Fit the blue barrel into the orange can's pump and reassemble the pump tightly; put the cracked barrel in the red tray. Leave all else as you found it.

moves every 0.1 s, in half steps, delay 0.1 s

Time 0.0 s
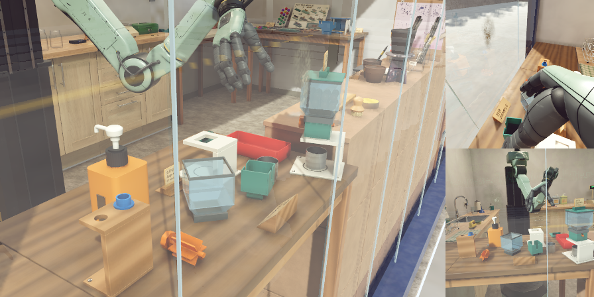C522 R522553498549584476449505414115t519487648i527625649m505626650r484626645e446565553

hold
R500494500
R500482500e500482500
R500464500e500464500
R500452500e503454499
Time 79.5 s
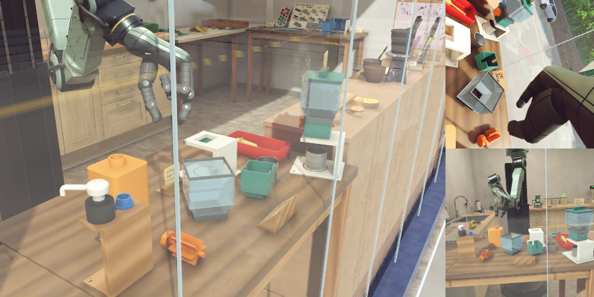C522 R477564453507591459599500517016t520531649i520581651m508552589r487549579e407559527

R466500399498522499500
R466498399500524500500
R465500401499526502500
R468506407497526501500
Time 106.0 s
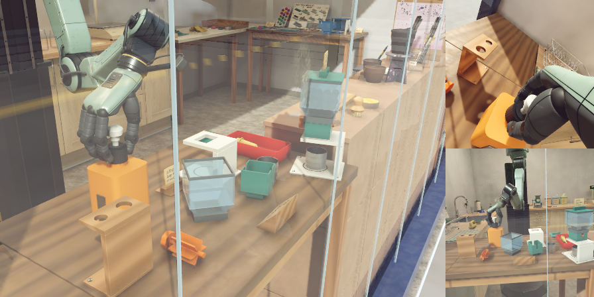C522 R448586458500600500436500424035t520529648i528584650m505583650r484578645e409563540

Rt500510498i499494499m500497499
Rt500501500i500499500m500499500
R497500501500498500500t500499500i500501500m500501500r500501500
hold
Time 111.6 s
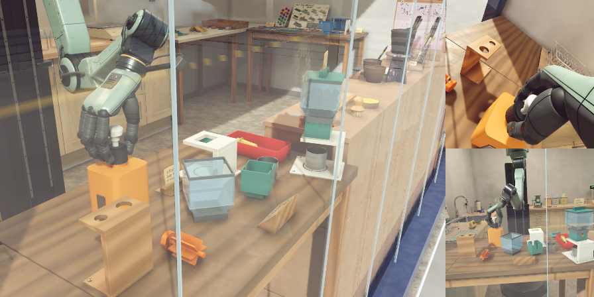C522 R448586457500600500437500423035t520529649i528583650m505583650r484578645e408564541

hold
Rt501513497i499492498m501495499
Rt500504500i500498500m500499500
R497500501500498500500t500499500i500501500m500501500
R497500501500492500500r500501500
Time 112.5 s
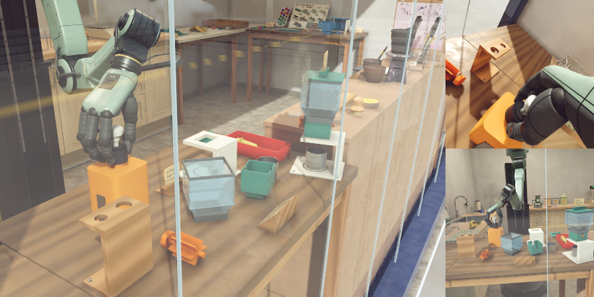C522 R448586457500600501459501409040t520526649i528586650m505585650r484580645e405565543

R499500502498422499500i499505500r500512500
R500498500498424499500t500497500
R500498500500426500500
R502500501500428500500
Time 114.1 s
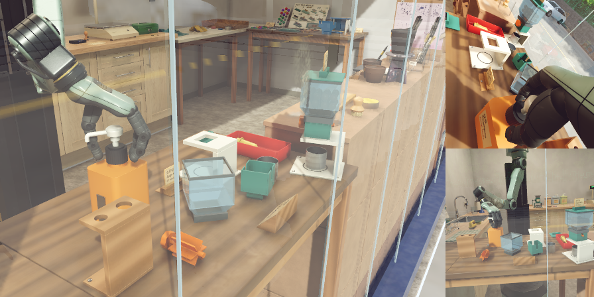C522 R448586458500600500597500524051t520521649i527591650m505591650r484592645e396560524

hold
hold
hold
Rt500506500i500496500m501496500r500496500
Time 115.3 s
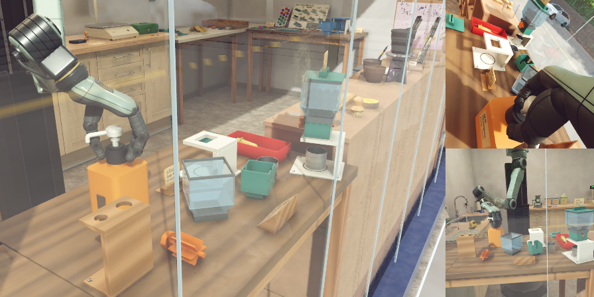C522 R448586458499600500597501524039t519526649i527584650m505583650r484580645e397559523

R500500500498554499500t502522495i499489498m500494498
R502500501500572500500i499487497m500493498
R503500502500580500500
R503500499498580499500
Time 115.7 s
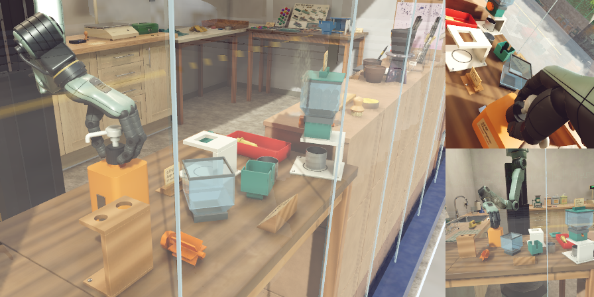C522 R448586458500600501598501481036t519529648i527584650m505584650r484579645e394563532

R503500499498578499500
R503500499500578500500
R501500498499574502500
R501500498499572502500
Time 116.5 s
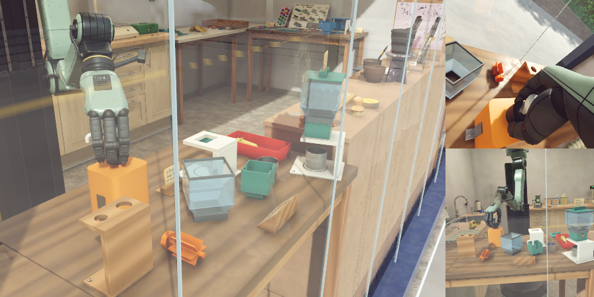C522 R448587458500600500530500405036t519529649i527584650m505584650r484579645e394568550

R499500497500574500500
R499500497500578500500
R498500499500580500500
R498500499500574500500
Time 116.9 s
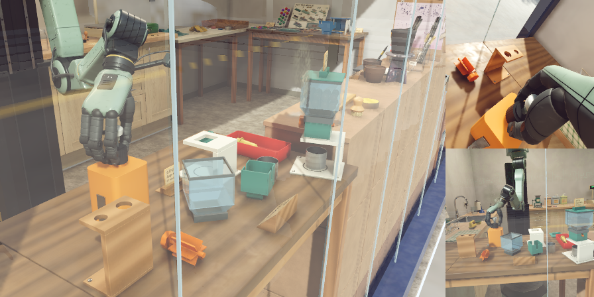C522 R448587458500600500474500403036t519529649i527584650m505584650r484579645e401566547

R498500499501560503500
R498500499501534503500
hold
hold
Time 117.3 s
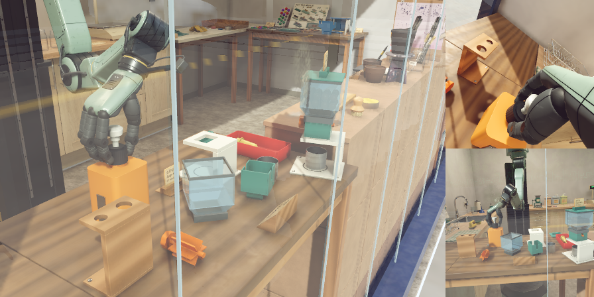C522 R448587457500600500435499424036t519529649i527584650m505583650r484579645e409563540

Rt502519495i499488497
Rt501509498i500494499m500497499
Rt499500500i501500500m500501500
Rt500499500i500501500r500501500
R497500501500494500500m500501500
R499500502500470500500t500500499i499501500m500501500r500502500
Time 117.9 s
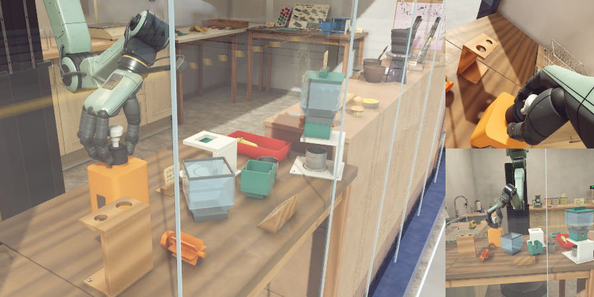C522 R448587457499600500436500423038t519527649i528584650m505584650r484579645e409563540

R500500500501446498500t499499500i500502500m500502500r500503500
R499500502501432498500t499495500i500506500m500505500r500506500
R499498502500424500500t500493500i500506500m500506500r500510500
R499498502498422499500t500495500i500504500r500509500
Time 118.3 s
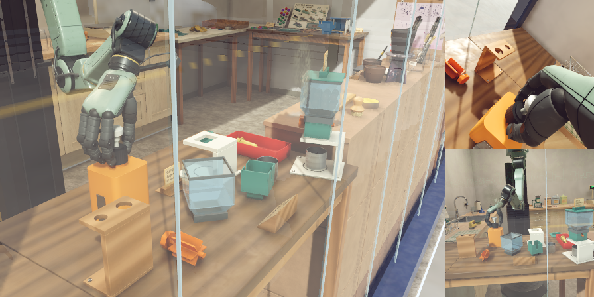C522 R448587458500600501466501406043t519525649i527587650m505587650r484582645e403566545

R501500503498424499500t500499500r500506500
R501500503498426499500t500501500
R500500500501428498500
R500500500501428498500
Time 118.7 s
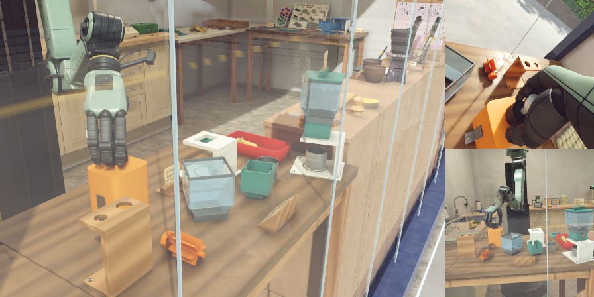C522 R448587458499600500522500403052t519521649i527591650m505591650r484591646e395568550

R500500500499430497500
R499500502501430498500
R499500502500426500500
R498498499500424500500
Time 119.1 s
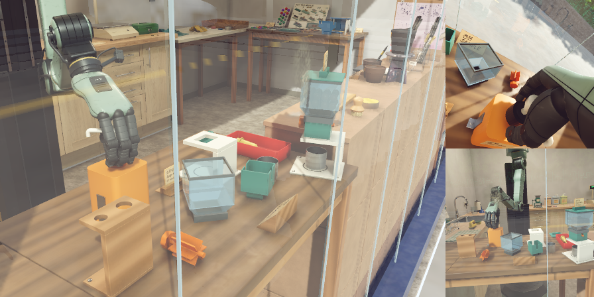C522 R448587458499600500569501428051t519521648i527591650m505591650r484591646e392568547

R498500499501422498500
R498500499503418499500
R498500499502418501500
R498498499502424501500
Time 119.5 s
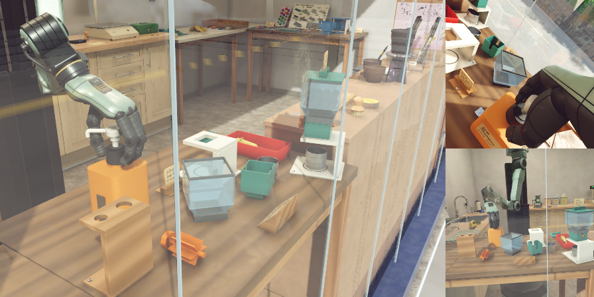C522 R448587458500600500598500480051t519521648i527591650m505591650r484591646e394564535

R500498500503436499500
R500498500503462499500
hold
hold
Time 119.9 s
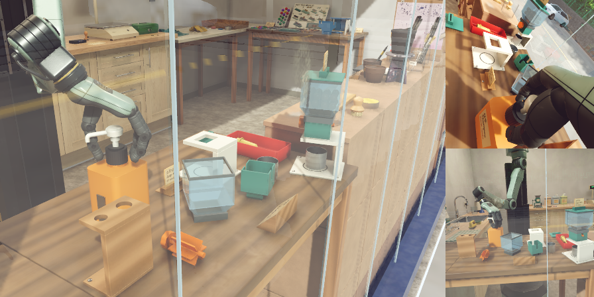C522 R448587458500600500597500526051t519521648i527591650m505591650r484591646e397559523

hold
Rt500503500i500496500m500496500r500496500
Rt500505500i500494500m500495500r500495500
Rm500495500r500495500
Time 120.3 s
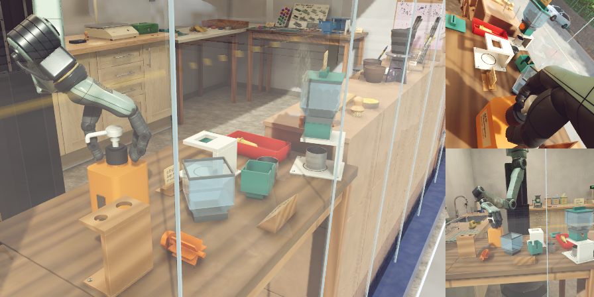C522 R448587458500600500597500526050t519522648i527591650m505591650r484591646e397559522

R502500501500502500500t500504500i500494500m500495500r500495500
Rt500504500i500494500m500495500r500495500
R499500502i500494500m500495500r500495500
Rt501500500i500498500m500499500r500495500
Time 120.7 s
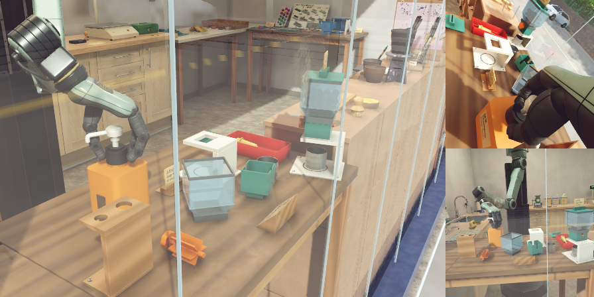C522 R448587458500600500597500525039t519526649i527584650m505584650r484584646e397559523

R500500500500506500500t501507499i500495499m500498499r500495500
R500500500500528500500t502516497i500491497m501496498
R499500502500554500500t502521495i499488497m501494498
R499500502498572499500
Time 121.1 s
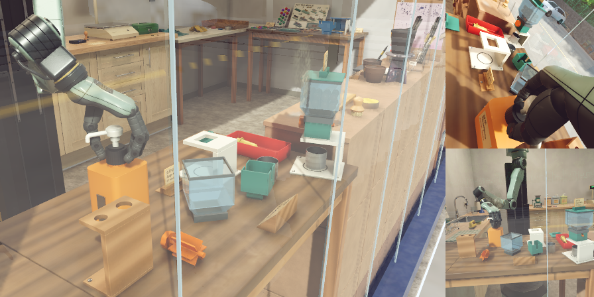C522 R448587458500600501599500516036t519527649i528582650m505583650r484578646e396560525

R502500501497580501500t502520495i499487497m500492498r500499500
R502500501499582502500
R500500500500580500500
R500500500498578499500
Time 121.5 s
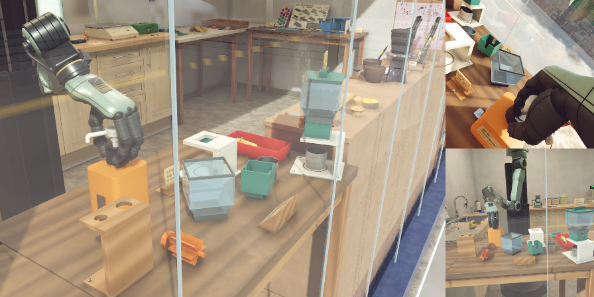C522 R448587458500600500591501459035t519529648i527583650m505583650r484577645e393566539

R500500500497574501500
R500500500499572502500
R500500500500572500500
R500500500500570500500
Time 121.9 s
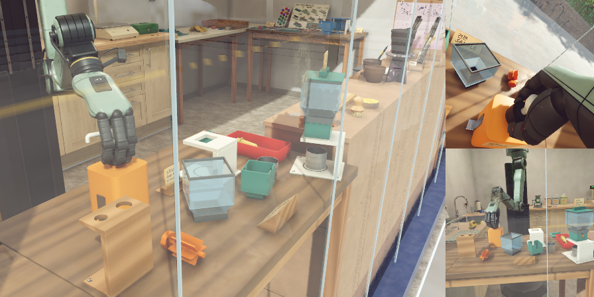C522 R448587458500600500555500416035t519529648i528583650m505583650r484577645e393568549

R500500500499570502500
R500500500499572502500
R498500499502574501500
R498500499502578501500
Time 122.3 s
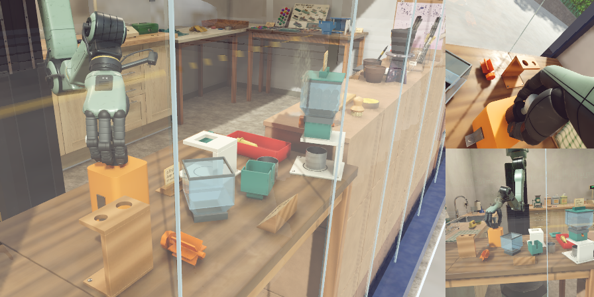C522 R448587458500600500503500400035t519529648i528583650m505583650r484577645e396568550

R498500499500580500500
R498500499500572500500
R498500499502560501500
R500500500501534503500
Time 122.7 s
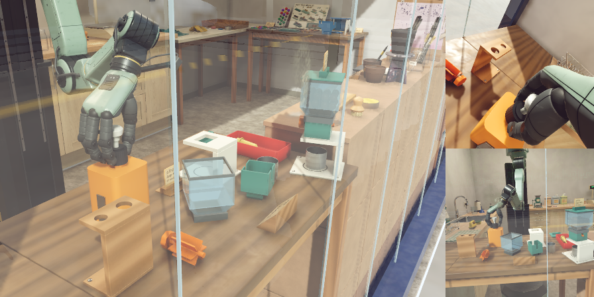C522 R448587458501600500448500414035t520529648i528583650m505583650r484577645e406565543

hold
hold
Rt501514497i499490497m500495498
Rt500504499i500497499m500498499
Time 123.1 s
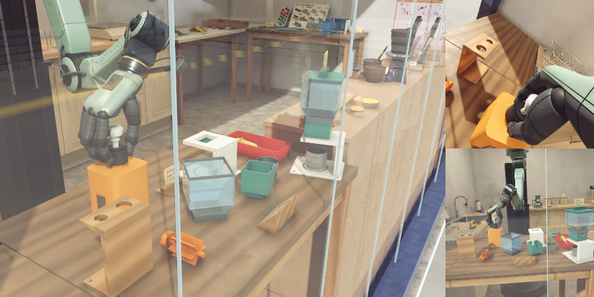C522 R448587457499600500436499423035t520529648i528583650m505583650r484577645e409563540

Rt500499500i500501500m500501500
R499500502501494498500r500501500
R499500502501472498500i500501500m500501500r500502500
R499500502500448500500t500499500i500501500m500501500
R499500502500432500500t499497500i500503500m500504500r500504500
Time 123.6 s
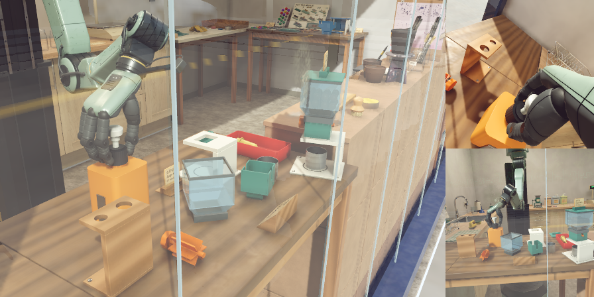C522 R448587458500600500443500418039t520527648i528585650m505584650r484577645e407564542

R499498502500422500500t499493500i500508500m500507500r500509500
R500498500498422499500t499494500r500512500
R500500500499424497500t500497500i500504500r500510500
R501500503499426497500i499500500
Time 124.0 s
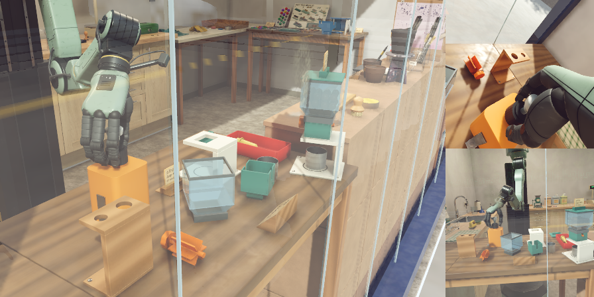C522 R448587458499600500494500400051t519521649i528592650m505591650r484586646e398567548

R499500502498428499500
R500500500500430500500
R500498500501430498500i500499500
R500498500501428498500
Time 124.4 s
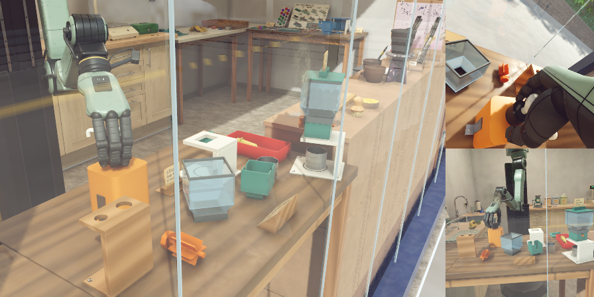C522 R448587458499600500548501412052t519521648i527592650m505592650r484592646e393568550

R498500499501426498500
R498500499501426498500
R497500501500422500500
R499500502500418500500
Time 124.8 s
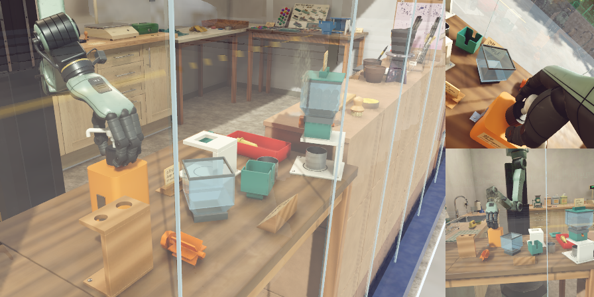C522 R448587458500600500583500445052t519521648i527591650m505592650r484592646e393566542

R498500499503418499500
R498498499503424499500
R498498499502436501500
R500498500502462501500
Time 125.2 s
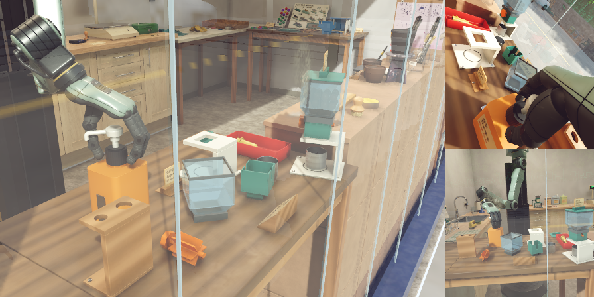C522 R448587458500600499600500509052t519521648i527591650m505592650r484592646e395561527

hold
hold
hold
Rt500502500i500497500m501498500r500498500
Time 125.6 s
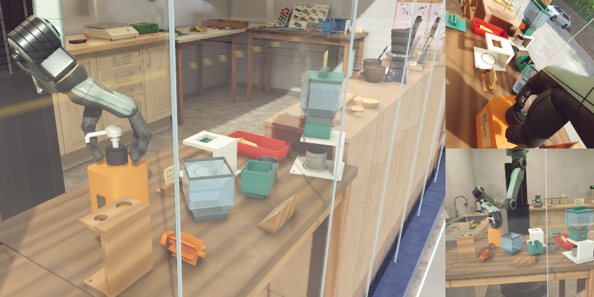C522 R448587458500600500597500526052t519521648i527591650m505592650r484592646e397559523

Rt500505500i500494500m501494500r500495500
R500502500500502500500i500494500
Rt500504500i500493500m500495500r500495500
Rt500504500i500493500m500495500r500495500
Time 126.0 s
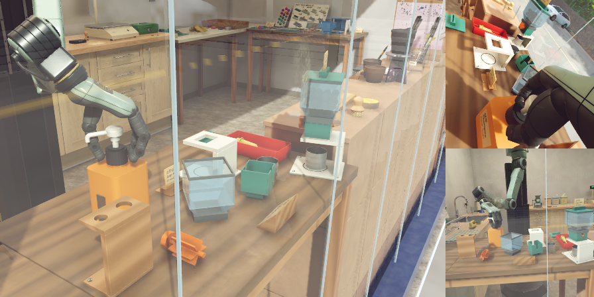C522 R448587458500600500597500526045t519523649i527587650m506588650r484588646e397559523

Ri500498500m500495500r500495500
R500500500500502500500t500504500i500499499m500499499r500495500
R498500499500506500500t500504499i500494498m500499499r500493500
R500500500500528500500t501512498i500490498m500497499
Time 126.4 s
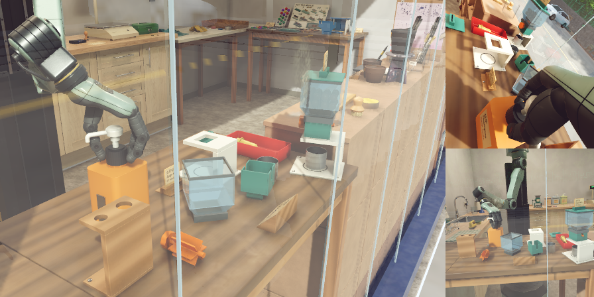C522 R448587458500600500597500524038t520526649i527583651m505584650r484582646e397559523

R500500500500552500500t501518496i500485497m500493498
R500500500500570500500t501513498i499489498m500495499
R500500500500582500500t501514497i499488497
R500500500497584501500t502517496i499487497m500495499
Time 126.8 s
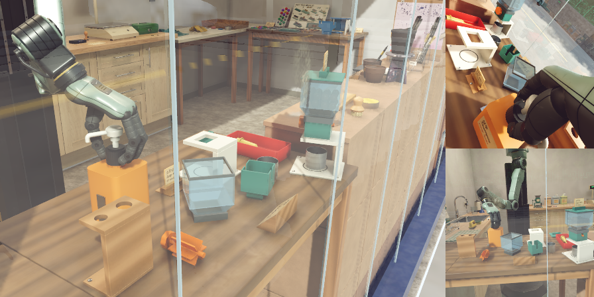C522 R448587458500600501599500490035t519528649i528582650m505583650r484576645e394563532

R500500500497580501500t502519495i499486496m500494498
R500500500498576499500
R500500500500574500500
R500500500499572502500
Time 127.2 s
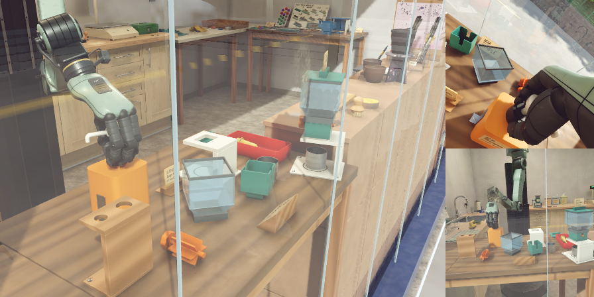C522 R448587458500600500575500434035t519529648i527582650m505583650r484576645e392567546

R498500499499570502500
R498500499499570502500
R498500499500570500500
R498500499500570500500
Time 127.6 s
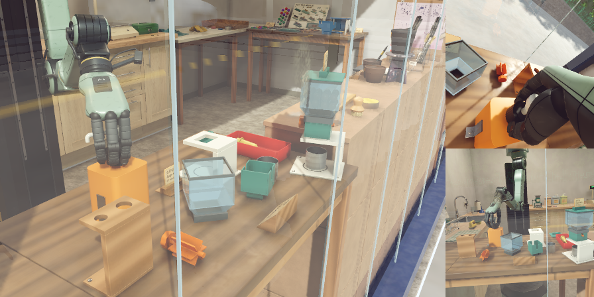C522 R448587458500600500530500405035t520529648i527583650m505583650r484576645e394568550

R498500499499574502500
R498500499501576503500
R498498499502578501500
R498498499500572500500
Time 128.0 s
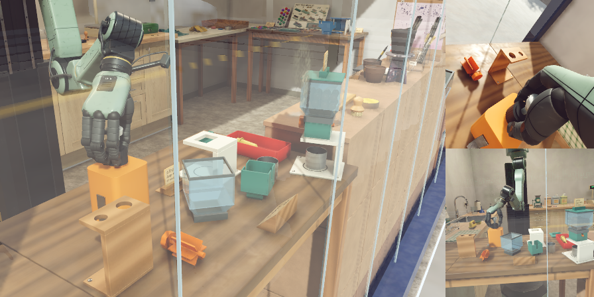C522 R448587458500600500475500403035t520529648i527583650m505583650r484576645e400567547

R497498501500562500500
R497498501500538500500
hold
hold
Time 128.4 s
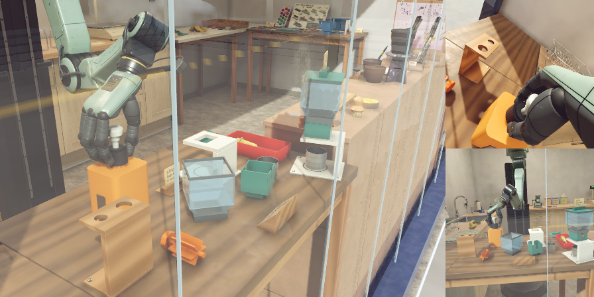C522 R448587457500600500436500423035t520528648i527582650m505583650r484576645e409563541

R499498502t501514497i500489498m500496499
Rt500505499i500496499m500499499
Rt500499500i499500500m500501500
R499498502500492500500i499501500r500501500
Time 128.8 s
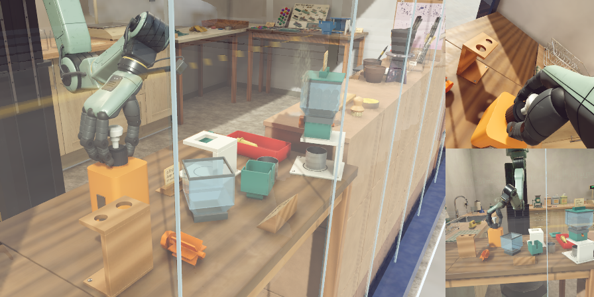C522 R448587457500600500435500424036t520528648i528583650m505583650r484576645e409563540

R499500502500470500500t500499500m500501500r500502500
R499500502500446500500i500501500m500501500
R499498502500430500500t499497500i500502500m500503500r500504500
R501498503500422500500t499493500i500508499m500507500r500509500
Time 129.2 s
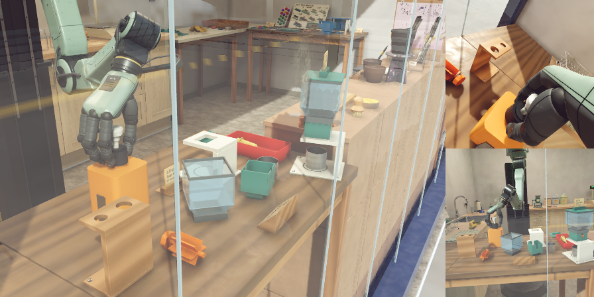C522 R448587458500600500459500409040t521526648i527585651m505585650r484578646e405565544

R502500501500420500500i500508499r500511500
R500500500499424497500t499497500r500511500
R500500500499428497500i500501500
R499500502498428499500t500501500i500498500
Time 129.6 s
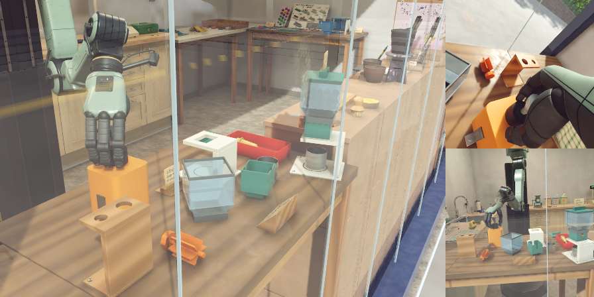C522 R448587458499600500515501401053t519520648i527593650m505591650r484590646e396568550

R499498502498428499500
R500498500501428498500
R500498500501428498500
R500500500501426498500
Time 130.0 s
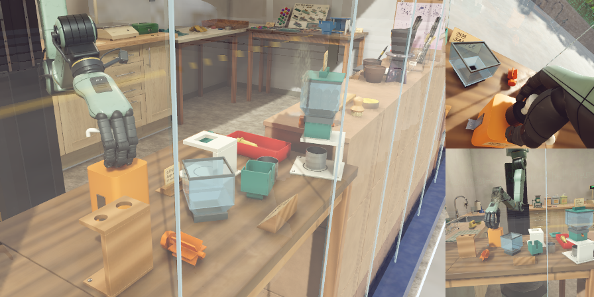C522 R448587458499600500564501424051t519521648i527591650m505591650r484592646e392568549

R500500500501424498500
R498500499501422498500
R498498499500418500500
R498498499500418500500
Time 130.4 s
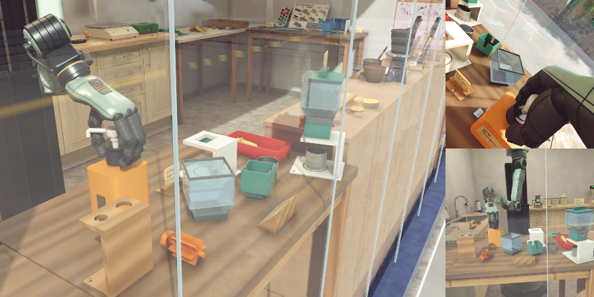C522 R448587458500600500596500472051t520521648i527591650m505591650r484592646e393566539

R498498499503424499500
R498500499503436499500
R500498500502462501500
hold
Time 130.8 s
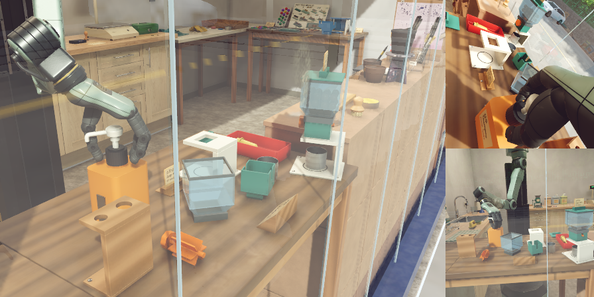C522 R448587458500600500597500524051t520521648i527591650m505591650r484592646e396560524

hold
hold
hold
Rt500502500i500499500m500498500r500498500
